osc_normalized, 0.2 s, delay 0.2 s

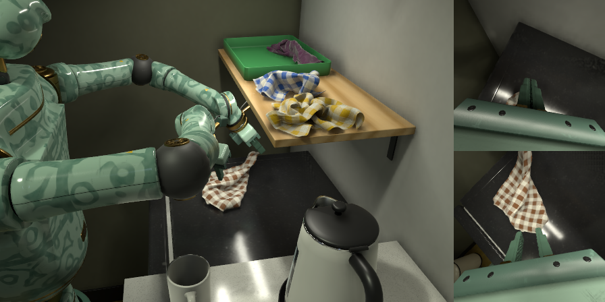R 491 91 126, 25 37 -90, 83 -55 1, 26. L 675 269 85, 59 8 -80, 14 -99 1, 2. Base. Camera 348 -768 679, 18 86 -48, 98 -21 -1

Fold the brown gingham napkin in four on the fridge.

[-0.027, 0.179, -0.068, 0.052, -0.026, 0.178, 0.52, 0.020, 0.006, -0.030, -0.014, 0.051, -0.001, 0.97, 0.000, 0.000, 0.000]
